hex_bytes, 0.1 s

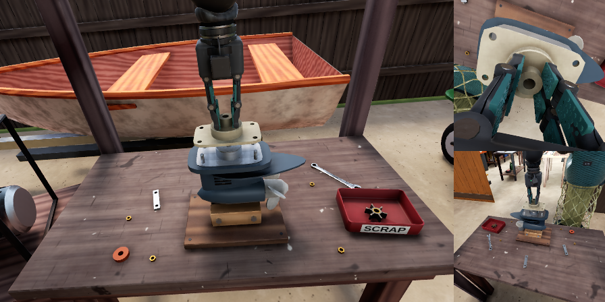R -20 235 475, 0 100 -1, 100 0 3, 24. Base. Camera 553, -4 56 83, 100 7 0

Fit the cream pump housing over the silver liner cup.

7FA7FE85D800800800FFF800800800
